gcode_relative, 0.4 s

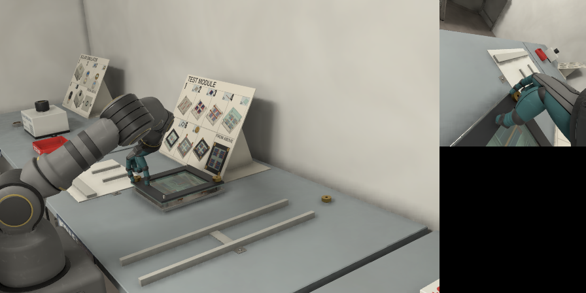R 431 299 51, 0 -1 -100, -26 97 -1, 34, tips 13 5 104, 15 67 106, 6 36 62. Base. Camera -78 -994 565, 50 81 -30, 84 -54 -8

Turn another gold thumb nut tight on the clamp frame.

G91 G1 X14.7 Y13.2 Z-0.9 A0.0 B0.0 C0.0 S39.3
M100 (index) -0.8 3.9 -0.6
